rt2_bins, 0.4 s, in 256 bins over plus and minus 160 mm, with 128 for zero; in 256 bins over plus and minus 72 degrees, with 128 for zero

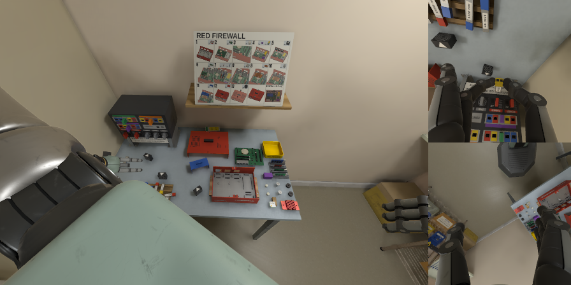R 384 -271 1329, 0 0 -100, 0 100 0, 126, tips 0 -75 145, 23 74 147, 0 74 147, -23 74 147. L 203 635 1007, 42 28 -86, -57 82 -1, 10, tips 0 14 144, 23 -85 142, 0 -14 146, -23 -82 144. Base. Camera 117 44 1656, 54 36 -76, 56 -83 0

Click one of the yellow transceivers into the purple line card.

0 128 128 128 128 128 128 0 128 128 128 128 128 128 128 128 128 128 128 128 164 186 157 128 128 125 255 128 128 128 128 128 128 128 128 128 128 128 128 128 128 128
